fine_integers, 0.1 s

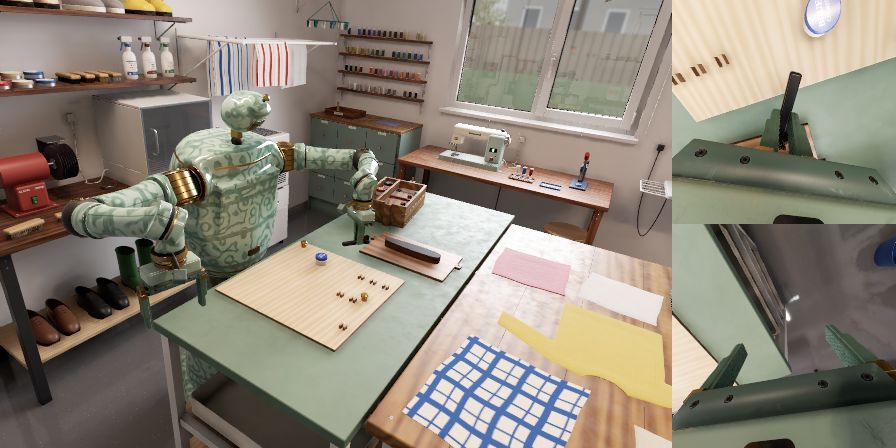R 432 -527 174, 1 0 -100, -21 -98 0, 110. L 481 175 90, 1 -1 -100, -85 53 -2, 13. Base. Camera 1112 -988 757, -48 77 -42, 83 56 7
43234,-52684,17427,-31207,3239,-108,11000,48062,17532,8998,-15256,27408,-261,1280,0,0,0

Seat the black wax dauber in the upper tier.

43220,-52693,17435,-31218,3240,-111,11000,47681,23825,10151,-12203,28956,-76,685,4,25,4
